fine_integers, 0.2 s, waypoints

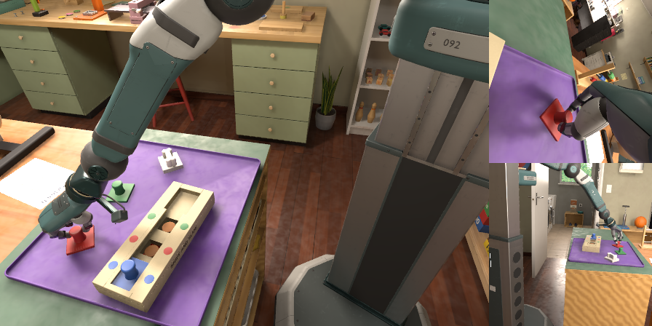R 496 -547 36, -15 -31 -94, 90 -44 0, 10, tips 15 28 124, 16 63 125, 7 44 71. Base. Camera 597 4 568, -60 -48 -64, -61 80 -2
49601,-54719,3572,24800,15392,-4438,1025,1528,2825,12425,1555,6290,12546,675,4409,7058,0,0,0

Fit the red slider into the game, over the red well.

49525,-54920,3575,28251,12266,-1681,0,1540,3222,12327,1607,5871,12449,671,4401,6935,2,0,6
